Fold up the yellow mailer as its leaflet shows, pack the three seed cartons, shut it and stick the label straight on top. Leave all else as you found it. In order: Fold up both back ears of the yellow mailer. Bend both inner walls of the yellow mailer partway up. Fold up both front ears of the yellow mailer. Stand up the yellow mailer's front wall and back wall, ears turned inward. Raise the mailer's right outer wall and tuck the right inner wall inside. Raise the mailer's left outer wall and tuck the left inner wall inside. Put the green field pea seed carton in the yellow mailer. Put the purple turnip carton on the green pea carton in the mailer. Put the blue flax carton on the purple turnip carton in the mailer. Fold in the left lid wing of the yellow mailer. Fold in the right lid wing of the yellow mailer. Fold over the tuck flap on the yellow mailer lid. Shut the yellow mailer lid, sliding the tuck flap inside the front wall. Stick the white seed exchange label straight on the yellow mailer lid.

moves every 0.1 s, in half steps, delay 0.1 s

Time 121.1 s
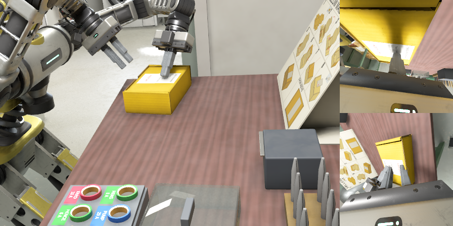C525 R459609566556582483422558523020e425543506 L484621571468579447585500448000e470589664

R483484421509500533500 L458492513
R485486424509500533500 L453498514
R486486429508500529500 L456500514e482494523
R490490455506500518500 L470508509
L486516505
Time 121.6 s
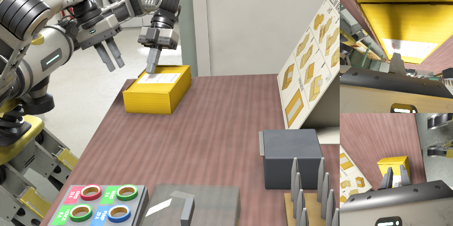C525 R455605548533594491410534527020e422551482 L473621574469579447585499448000e465588670

R500500500 L495520503
L496518501
L497512500
hold
hold
R503502500500500500540 L508474511503500500540
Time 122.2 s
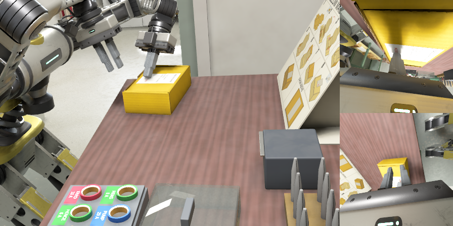C525 R455605548533594490410534527020e422551482 L472623575468578447585499448000e465590671

L516440523503500500540
R500500500 L534430540500500500540
L546446558500500500523
L555456569
L555456569
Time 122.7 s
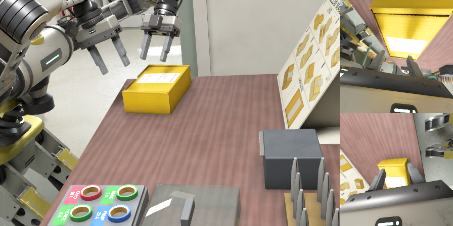C525 R455605548533594490410534527060e422551482 L480610585468579447586500448060e462587674

L555458569e490488507
L550462563
L531476539
L510492515
hold
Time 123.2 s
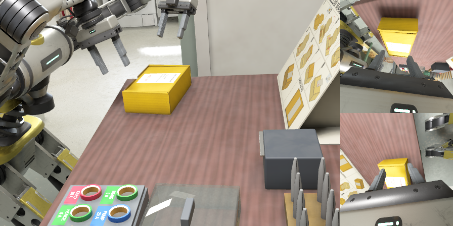C525 R455605548533594490410534527060e422551482 L491601599468579447585500448060e461585674

hold
hold
hold
L500502497
hold
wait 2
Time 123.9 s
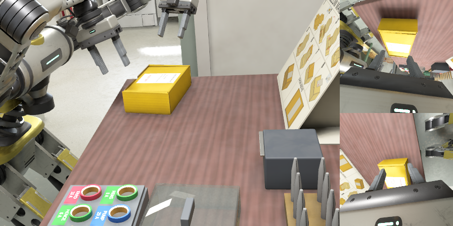C525 R455605548533594490410534527060e422551482 L491601599468579448585500448060e461585674

hold
hold
hold
hold
hold
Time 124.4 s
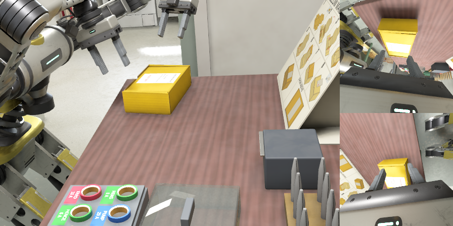C525 R455605548533594490410534527060e422551482 L491601599468579448585500448060e461585674

hold
hold
hold
hold
hold
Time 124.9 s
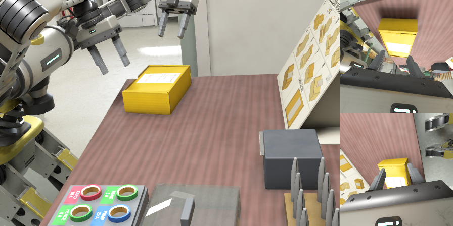C525 R455605548533594490410534527060e422551482 L491601599468579448585500448060e461585674

done
